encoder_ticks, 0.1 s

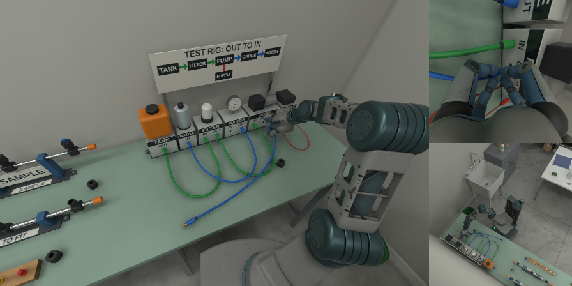R joints 66 -54 19 109 -19 16 27, 647 -155 66, 61 19 -77, 73 -51 45, 14, tips 0 -20 157, 13 0 154, 0 13 154, -21 0 157. Torso joints 503. Base. Head -4 47. Camera 19 158 635, 68 -5 -73, -7 -100 0
2800,1437,2263,3287,1827,2227,2350,14,0,-20,157,13,0,154,0,13,154,-21,0,157,503,0,0,2048,2005,2584

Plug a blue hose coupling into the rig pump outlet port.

2786,1447,2286,3266,1825,2222,2347,0,0,-15,155,13,0,154,0,14,154,-12,0,153,503,0,0,2048,2004,2583
